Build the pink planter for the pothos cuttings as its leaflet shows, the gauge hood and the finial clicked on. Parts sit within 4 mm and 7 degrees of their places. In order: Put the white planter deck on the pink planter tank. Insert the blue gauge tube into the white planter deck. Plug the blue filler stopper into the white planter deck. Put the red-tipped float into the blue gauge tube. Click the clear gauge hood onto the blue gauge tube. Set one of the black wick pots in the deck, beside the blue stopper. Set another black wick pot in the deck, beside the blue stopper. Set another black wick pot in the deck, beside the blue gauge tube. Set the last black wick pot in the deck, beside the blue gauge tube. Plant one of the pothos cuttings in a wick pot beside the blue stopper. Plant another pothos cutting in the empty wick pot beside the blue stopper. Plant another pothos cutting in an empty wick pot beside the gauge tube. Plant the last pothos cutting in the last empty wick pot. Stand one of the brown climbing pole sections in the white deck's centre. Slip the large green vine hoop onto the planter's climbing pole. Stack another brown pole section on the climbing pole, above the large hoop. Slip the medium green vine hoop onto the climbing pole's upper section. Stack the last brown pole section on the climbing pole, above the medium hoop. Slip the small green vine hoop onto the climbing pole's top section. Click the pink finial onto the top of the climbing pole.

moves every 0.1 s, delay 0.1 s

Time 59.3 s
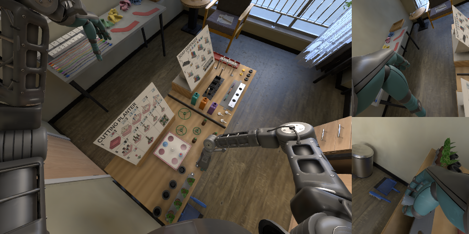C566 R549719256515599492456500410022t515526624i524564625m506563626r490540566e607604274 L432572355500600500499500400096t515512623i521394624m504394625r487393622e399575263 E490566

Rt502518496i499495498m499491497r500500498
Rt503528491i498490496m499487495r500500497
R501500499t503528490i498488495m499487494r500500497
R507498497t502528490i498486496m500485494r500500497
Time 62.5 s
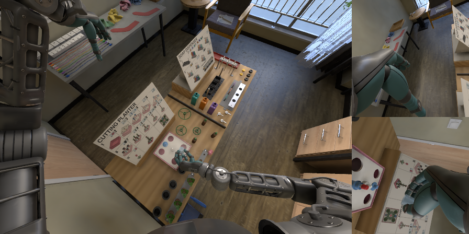C566 R506666270472545585405500468018t515529624i524562625m506562626r490543556e628616226 L432572355500600500499500400096t515512623i521394624m504394625r487393622e399575263 E490566

R500536498511507502500e480521467
R500534499511506502500e482517490
R499527500509505502500
R499522499507503502500
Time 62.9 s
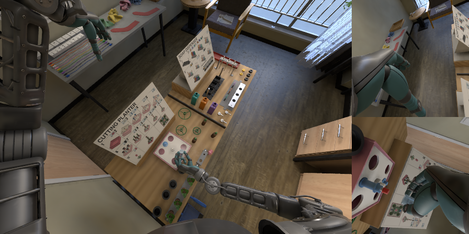C566 R506682270480527594402501479018t515529624i524562625m506562626r490543556e618628211 L432573355500600500499500400096t515512623i521394624m504394625r487393622e399576263 E490566

R499513499
R500504500501501500500
R500500500
hold
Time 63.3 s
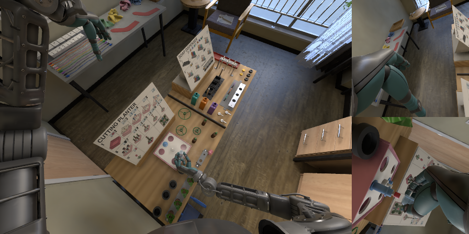C566 R506686269482523596402500482018t515529624i524562625m506562626r490543556e616630212 L432572355500600500499500400096t515512623i521394624m504394625r487393622e399575263 E490566

hold
R500502500503500500500
R500505498505500501500
R500506498504500501500
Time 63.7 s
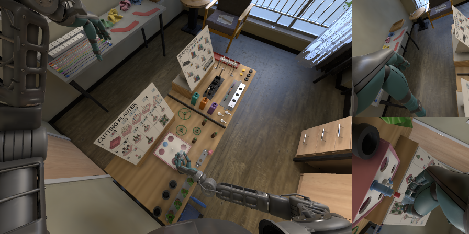C566 R506686269483521596402501482018t515529624i524562625m506562626r490543556e616630212 L432572355500600500499500400096t515512623i521394624m504394625r487393622e399575263 E490566

R500506500
R500505500
R500505500
R500506500
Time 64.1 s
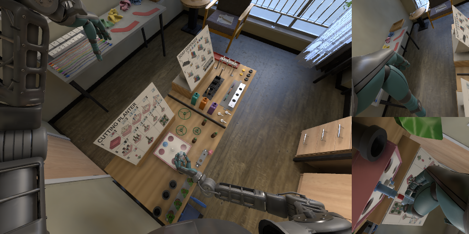C566 R506689269482517597402500482018t515529624i524562625m506562626r490543556e615631213 L432572355500600500499500400096t515512623i521394624m504394625r487393622e399575263 E490566

R500505500
R500505500
R500505500
R500505500t502527490m499484492
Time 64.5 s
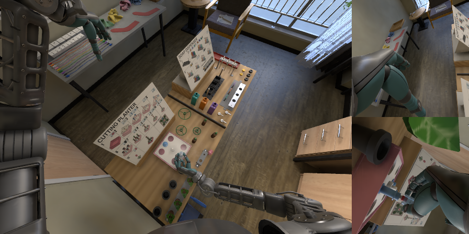C566 R506691269482518597402501482018t515529624i524562625m506562626r490543556e614632214 L432572355500600500499500400096t515512623i521394624m504394625r487393622e399575263 E490566

R500505500
R500506500
R500506500
R500505500
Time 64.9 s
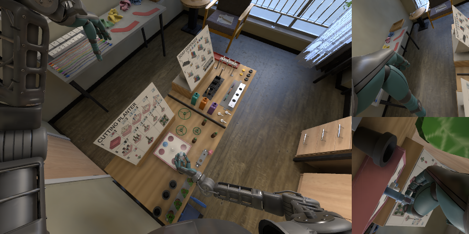C566 R506693269482518597402500482018t515528624i523562625m505562625r490543556e613632214 L432572355500600500499500400096t515512623i521394624m504394625r487393622e399575263 E490566

R500505500
R500505500
R500505500
R500504500
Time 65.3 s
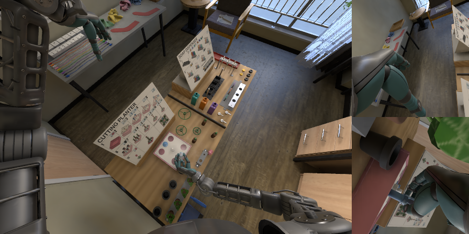C566 R506696269482517597402500482018t515528624i523562625m505562625r490543556e612633215 L432572355500600500499500400096t515512623i521394624m504394625r487393622e399575263 E490566

hold
hold
R501503500
R501505500
R501508500500499499500
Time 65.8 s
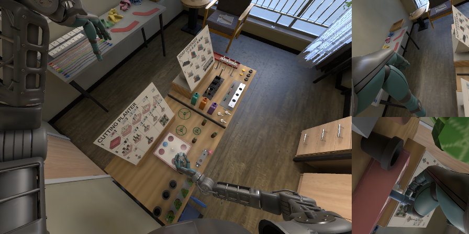C566 R506696269482517597402500482018t513528624i523562625m505562625r490543556e611633215 L432573355500600500499500400096t515512623i521394624m504394625r487393622e399575263 E490566

R501509499
R501510499
R501511499t508528490i499489496
R501511499
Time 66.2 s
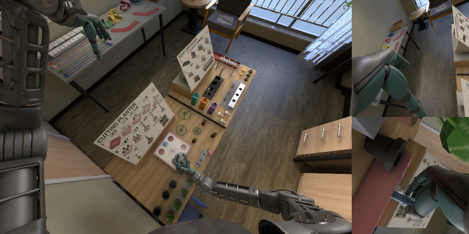C566 R506698271481516597402500481018t509528623i523561625m505562625r490543556e611635218 L432573357500600500499500400096t515512623i521394624m504394625r487393622e399576264 E490566

R501509500t508528490i498489496m501486493
R500509499
R500510499
R501511499
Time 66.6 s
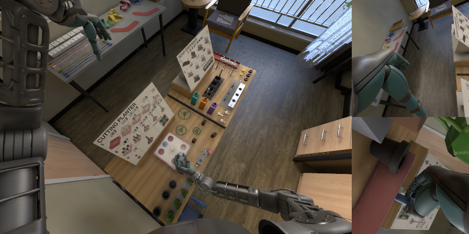C566 R506700271481519596402501480016t510529623i522557623m507562625r490543556e611635218 L432573357500600500499500400096t515512623i521394624m504394625r487393622e399576264 E490566

R499500499500500500500
R500500499502501501500
R500501500
hold
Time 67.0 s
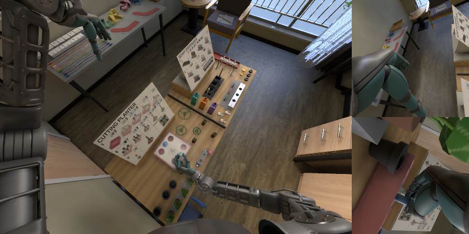C566 R506699269482519596402501481016t509529623i522557623m507563625r490543556e611634216 L432573355500600500499500400096t515512623i521394624m504394625r487393622e399575263 E490566

hold
hold
hold
hold
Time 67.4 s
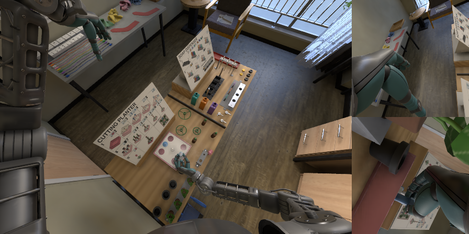C566 R506699269482519596402501481016t510529623i522557623m507563625r490543556e611634216 L432572355500600500499500400096t515512623i521394624m504394625r487393622e399575263 E490566

Rt506527490
R501503500502500501500
R501506500
R500508499
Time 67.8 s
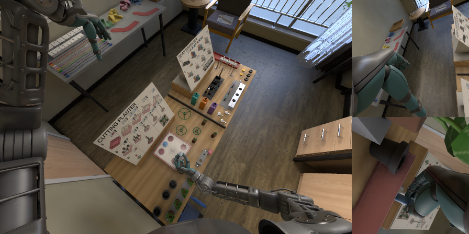C566 R506699269481519596402501481016t509529623i522557624m507563625r490543556e611634216 L432572355500600500499500400096t515512623i521394624m504394625r487393622e399575263 E490566

R500510499502501501500t509527490
R501511499
R501513499 L500500500
R499500499500500500500 L499500500
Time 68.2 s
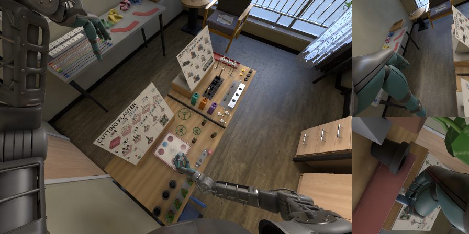C566 R506701271481520596402501480015t507529623i522557623m507562625r490543556e611635218 L432573357500600500499500400096t515512623i521394624m504394625r487393622e399576264 E490566

hold
hold
R499502501t508527491m498485494
hold
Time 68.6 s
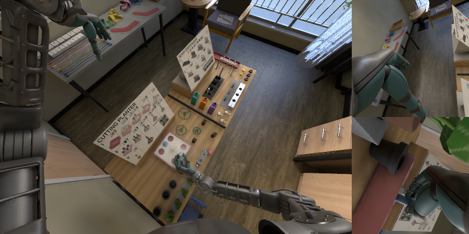C566 R506700269481521596402502480015t509529623i522557623m507562625r490543556e611634216 L432572355500600500499500400096t515512623i521394624m504394625r487393622e399575263 E490566

hold
hold
hold
R500501500t506524492m499486493
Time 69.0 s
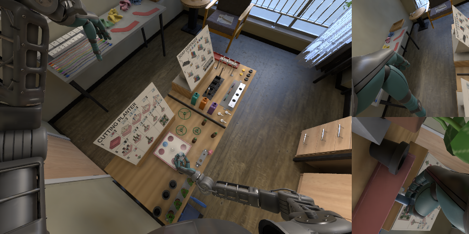C566 R506700269481520596402501480015t508529623i522557623m506563626r490543556e611634216 L432572355500600500499500400096t515512623i521394624m504394625r487393622e399575263 E490566

R500500500t503511497i500497499m500493497 L500500500
Rt500499500i500501500m500501500
R500500501t500497500i500503500m500502500
Rt500496500i500504500m500504500
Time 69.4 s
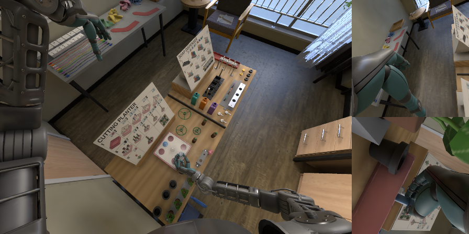C566 R506699269481520596402501480017t508528623i523557624m506564626r490543556e611634216 L432572355500600500499500400096t515512623i521394624m504394625r487393622e399575263 E490566

R500499499t503490500i500514501m500512499r500499503
R501497491t505491501i501514502m500510500r500499505
R503496483t505495501m500506500r500499505
R504494481497500500500t504500501m500501500r500499506
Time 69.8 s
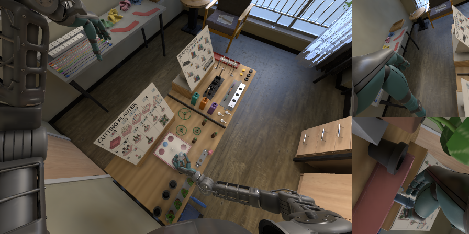C566 R506699266481520596402501480040t512518624i523572625m506575626r490542560e612633214 L432572355500600500499500400096t515512623i521394624m504394625r487393622e399575263 E490566

R504492484495500499500i500502500r500499505
R503488488490500498500r500499504
R502486492485501497500
R501485498484501497500
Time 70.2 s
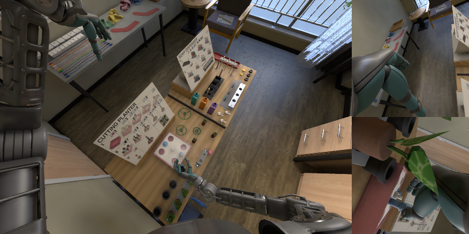C566 R508695260482532593402501481041t514519625i523575625m506575626r490540565e617629209 L432572355500600500499500400096t515512623i521394624m504394625r487393622e399575263 E490566

R500485502485500497500
R499485505486500498500
R498486506486500498500
R498488507484500497500
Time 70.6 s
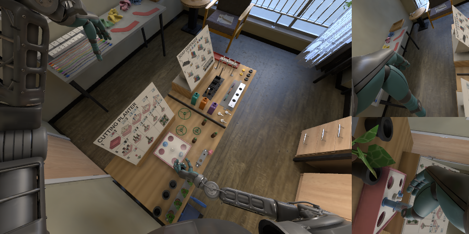C566 R508689261484553583402501481041t514519625i523575625m506575626r490540566e621626211 L432573355500600500499500400096t515512623i521394624m504394625r487393622e399575263 E490566

R499488508483500497500
R499488508482500497500
R499489508482500496500
R499489508482500496500
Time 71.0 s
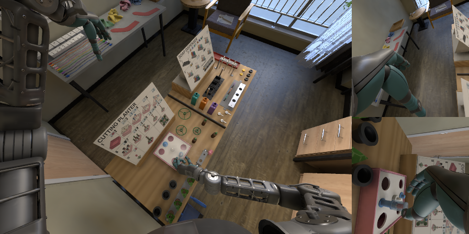C566 R507685263486570570402501480041t514519625i523575625m506575626r490540566e623623224 L432573355500600500499500400096t515512623i521394624m504394625r487393622e399575263 E490566

R499489508482500497500
R498489508482500497500
R498489508482500497500
R498488508482500497500
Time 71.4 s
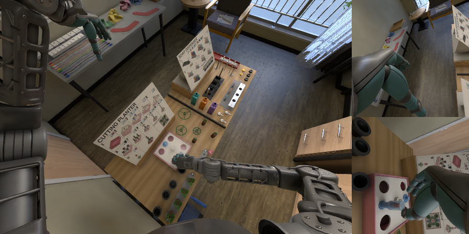C566 R507681266491587549402501480041t514519625i523575625m506575626r490540566e622619240 L432573355500600500499500400096t515512623i521394624m504394625r487393622e399575263 E490566

R499488509482500497500
R498490510482500497500
R498494511482501496500
R498500509483501497500
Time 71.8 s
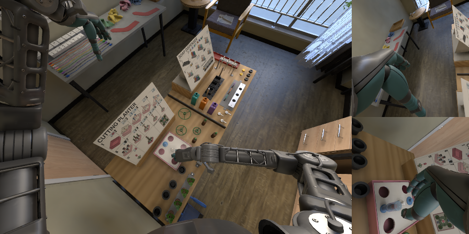C566 R507677269495597525402500479041t514519625i523575625m506575626r490540566e620615251 L432573355500600500499500400096t515512623i521394624m504394625r487393622e399575263 E490566

R498508506484500498500
R499510502488500498500
R500506500494500499500
hold
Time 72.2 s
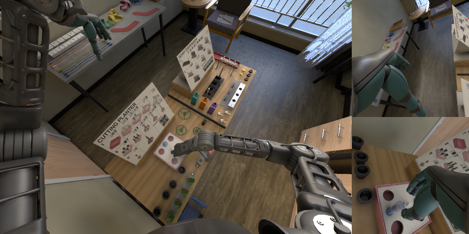C566 R506679271499600502402500480041t514519625i523575625m506575626r490540566e616615257 L432572355500600500499500400096t515512623i521394624m504394625r487393622e399575263 E490566

hold
R500500500
R500500501t501506500i500495500m500494500
R502501501
R503503501499500499500t500506500i500495500m500494500
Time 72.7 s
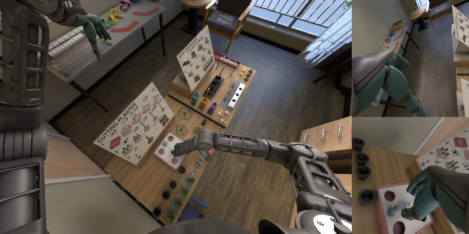C566 R506679271500600501402500480035t515522625i523572625m506572626r490540566e616614258 L432573355500600500499500400096t515512623i521394624m504394625r487393622e399575263 E490566

R502504501t500505500i500495500m500494500
R500504500500500500500t500505500i500495500m500494500
R500504500t500505500i500495500m500494500
R500505500t500505500i500495500m500494500
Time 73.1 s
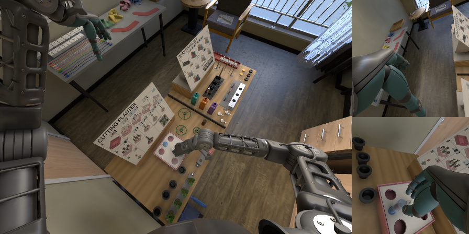C566 R507681271500600500402500480021t515528625i523566625m506564626r490540566e615615257 L432572355500600500499500400096t515512623i521394624m504394625r487393622e399575263 E490566

R500504500t500505500i500495500m500494500
R500504500t500505500i500495500m500494500
R500504500t500505500i500495500m500494500
R500504500t500505500i500495500m500494500
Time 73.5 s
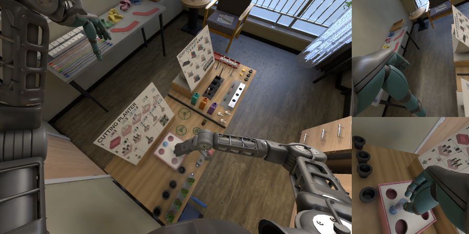C566 R507683271500600500402500480008t515534625i523560625m506557626r490540566e615615257 L432573355500600500499500400096t515512623i521394624m504394625r487393622e399575263 E490566

R500504500t500506500i500495500m500495500
R500504500t500506500i500495500
R500504500i500495500
R500504500t500505498i500498499m500497498
